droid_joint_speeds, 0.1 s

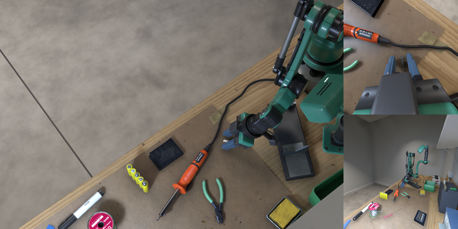R joints -63 37 164 -27 77 66, 214 246 15, 50 0 -86, 1 -100 0, 25. Camera 220 814 1341, 10 -42 -90, -99 -14 -4

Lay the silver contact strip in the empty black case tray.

[0.00, 0.00, 0.00, 0.00, 0.00, 0.00, 1.00]
